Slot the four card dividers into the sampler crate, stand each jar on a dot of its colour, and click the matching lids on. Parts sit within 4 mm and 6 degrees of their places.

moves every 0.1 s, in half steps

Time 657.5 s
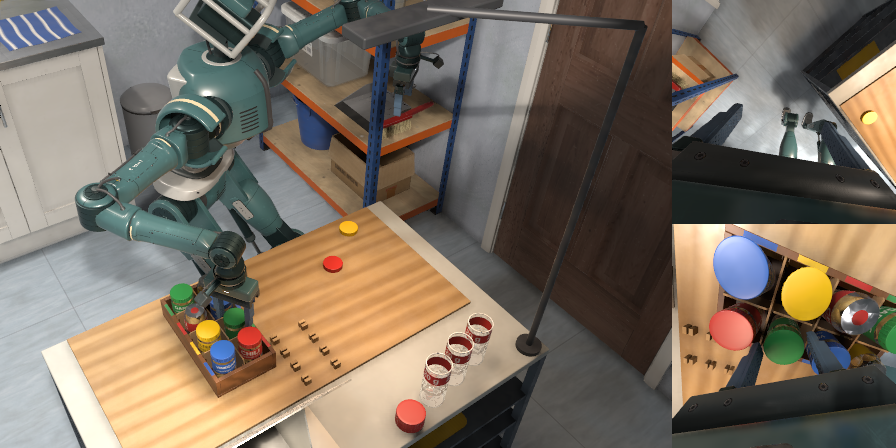C542 R448798500500600500407500537061e377737524 L552761676500600500468500405110e516718740

R505466507500498500510
R527468535500494500500
R555482565500488500500
R573502584500484500500
R580514592500482500500
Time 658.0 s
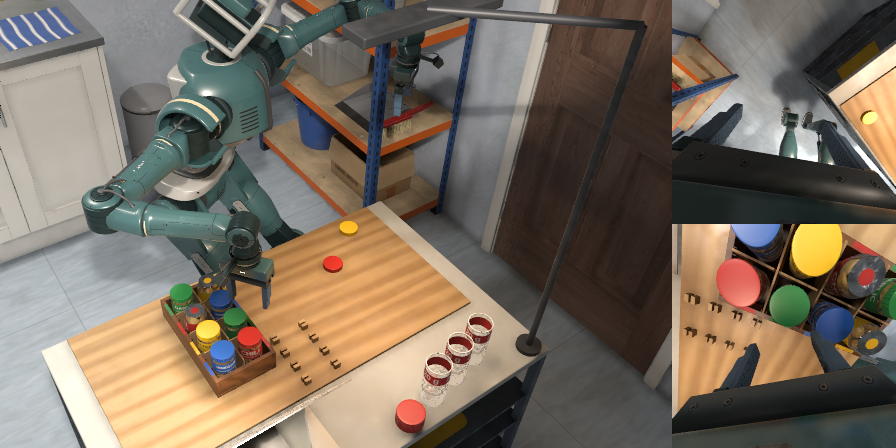C542 R458793512500600500404500529071e383737522 L552761676500600500468500405110e516718740

R583520600500482500500
R585520599500482500500
R584522597500482500500
R584520597502482499500e608502482
R583520600502482499500e616500492
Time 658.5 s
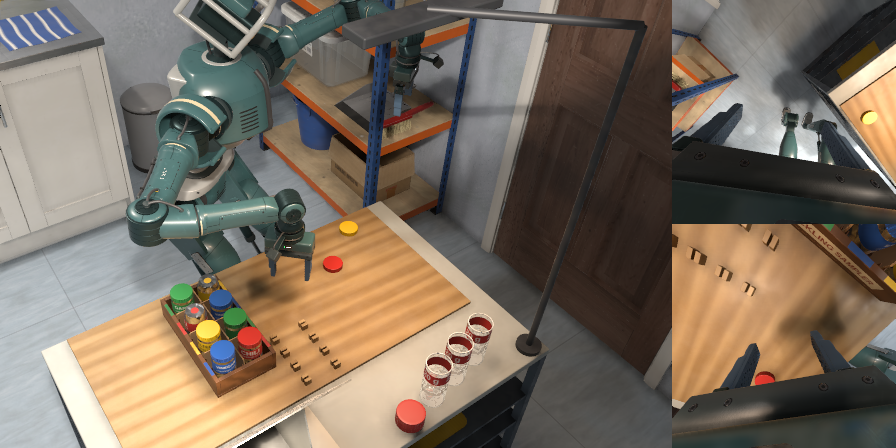C542 R480799538499600500401499513071e409739515 L552761676500600500468500405110e516718740

R582518598499482498500e620500502
R581520596500482500500
R578520591502484499500
R564524577502486499500
R549528559499490498500
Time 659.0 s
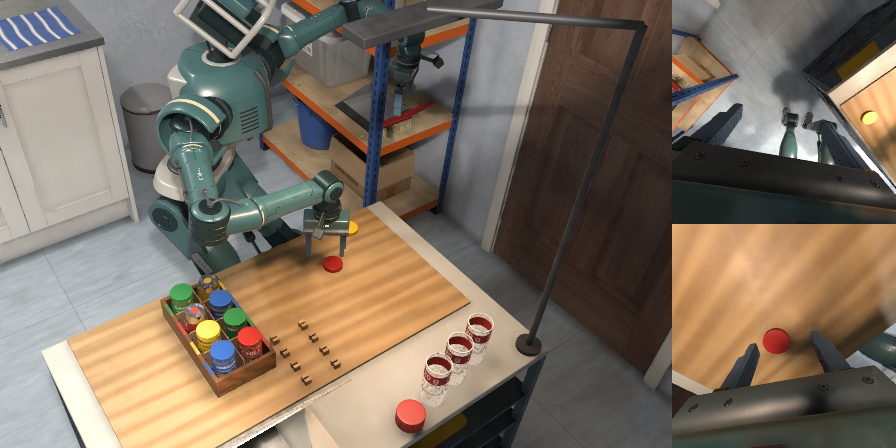C542 R500804563499600500400499498071e439741519 L552761676500600500468500405110e516718740

R528528530499494498500
R510526511
hold
R499504498
hold
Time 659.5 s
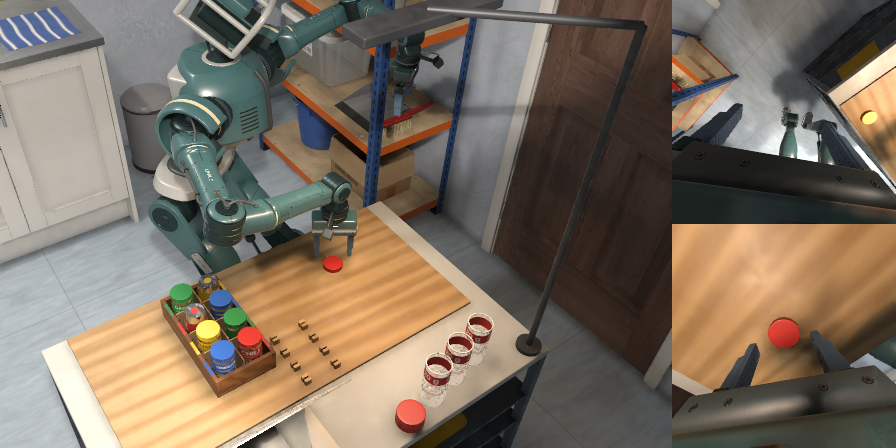C542 R503809567500600500400500495071e444743521 L552761676500600500468500405110e516718740

hold
R501516502
R501532502
R501542502
R500542500
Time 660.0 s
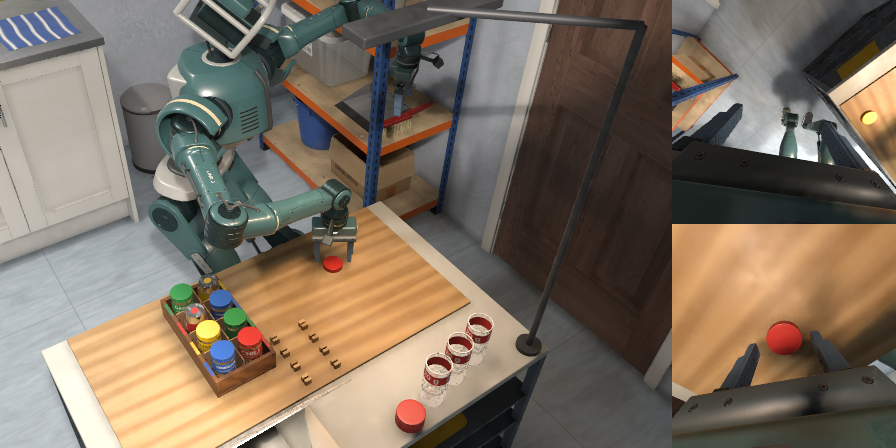C542 R503816567500600500400500495071e445745522 L552761676500600500468500405110e516718740

R500534500
R502522499500500500468
R500512500
hold
hold
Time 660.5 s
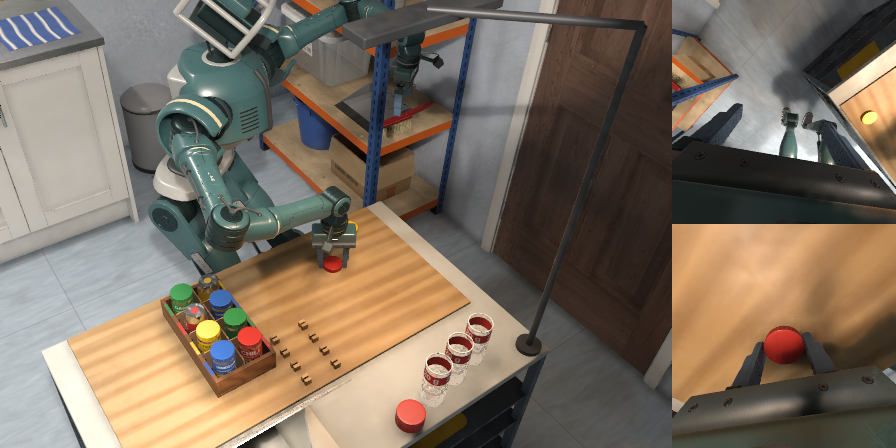C542 R503820567500600500400500495051e445748522 L552761676500600500468500405110e516718740

hold
hold
R500496500
R500482500
R494466496
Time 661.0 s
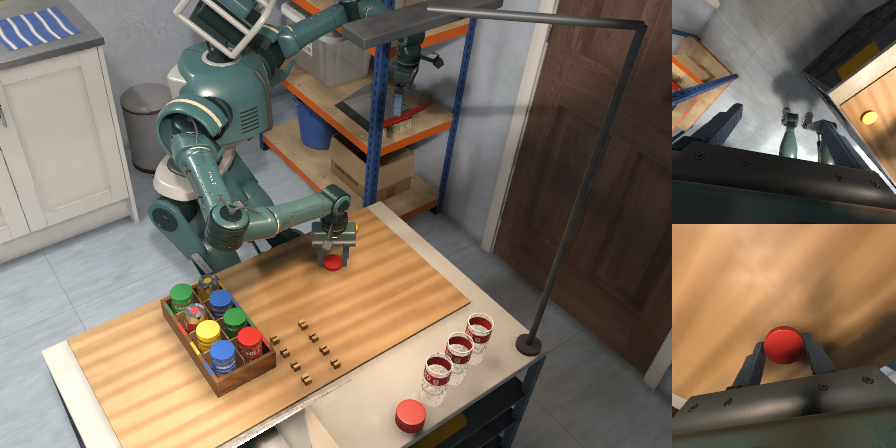C542 R503818567500600500400500495051e445747522 L552761676500600500468500405110e516718740

R470456475
R443454453
R424456436
R413460429
R412464427
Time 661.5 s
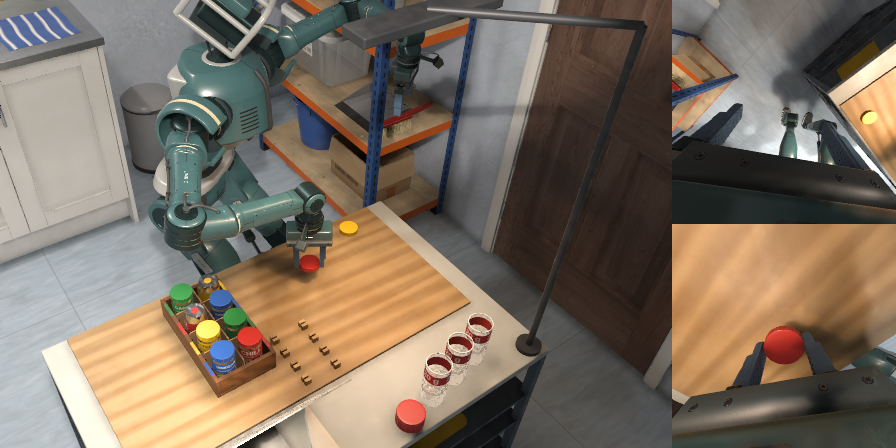C542 R486806552501600500400501495051e424742516 L552761676500600500468500405110e516718740

R410466426
R409466424
R411464424
R412464426
R410464426
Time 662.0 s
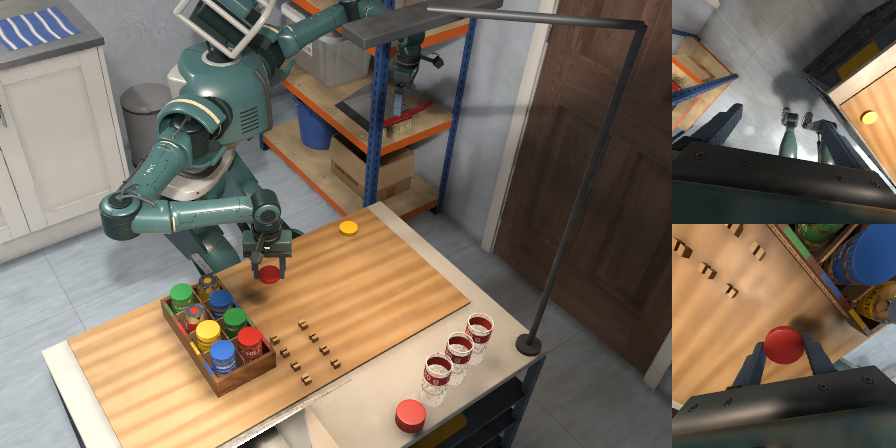C542 R463797532500600500400500495051e391738519 L552761676500600500468500405110e516718740

R409464424e399500543 Le500498500
R409464424e410506545
R410464426e423510547
R410464426
R415464429
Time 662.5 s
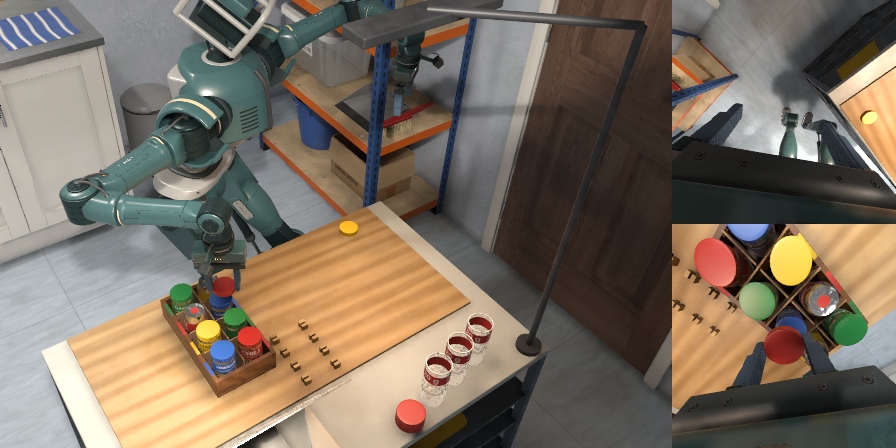C542 R439787512501600500400501495051e368739530 L552761676500600500468500405110e516718740

R418468432
R430476442
R448488455
R469504473
R488516490e494506506
